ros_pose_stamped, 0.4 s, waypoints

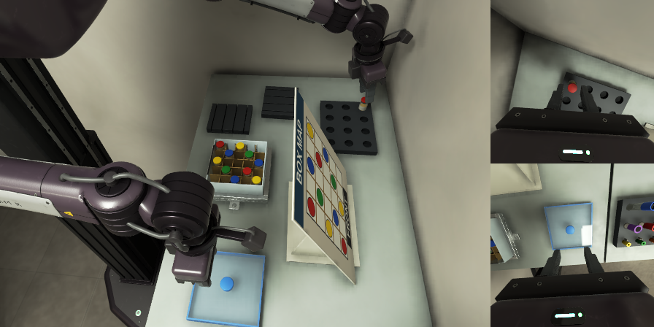R 276 -228 142, -1 0 -100, -1 -100 0, 46. L 609 298 71, 19 5 -98, 24 -97 0, 32. Base. Camera 392 -420 708, -11 58 -80, 99 11 -5
right_pose: {position: {x: 0.2757, y: -0.2278, z: 0.1423}, orientation: {x: -1.000, y: 0.004, z: 0.003, w: 0.001}}
right_gripper: {position: 0.0459}
left_pose: {position: {x: 0.6088, y: 0.2979, z: 0.0705}, orientation: {x: -0.988, y: -0.120, z: -0.097, w: 0.012}}
left_gripper: {position: 0.0325}
base: {forward: 0.0000, left: 0.0000, turn_left: 0.000}

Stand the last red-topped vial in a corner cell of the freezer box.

right_pose: {position: {x: 0.2758, y: -0.2278, z: 0.1422}, orientation: {x: -1.000, y: 0.000, z: 0.001, w: 0.000}}
left_pose: {position: {x: 0.6083, y: 0.2962, z: 0.0546}, orientation: {x: -0.988, y: -0.120, z: -0.097, w: 0.012}}
base: {forward: -0.0006, left: 0.0005, turn_left: 0.000}
